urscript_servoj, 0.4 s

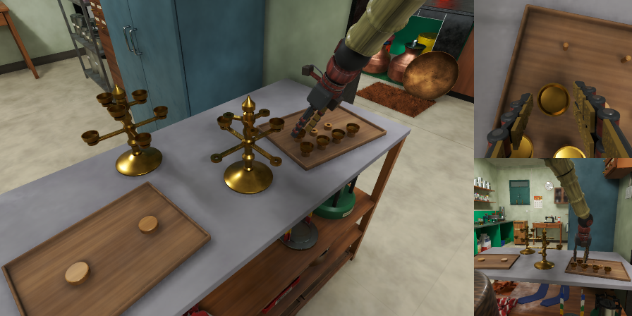R joints 37 43 27 68 32 29 113, 691 -412 858, 38 2 -92, 7 -100 0, 50. Torso joints 261. Camera 260 232 1348, 59 -51 -63, -67 -74 -2
servoj([0.6490, 0.7531, 0.4642, 1.1785, 0.5563, 0.4981, 1.9668])
rq_move(159)
set_torso([0.261])

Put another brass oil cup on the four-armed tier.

servoj([0.6466, 0.7722, 0.4619, 1.1652, 0.5553, 0.4978, 1.9696])
rq_move(236)
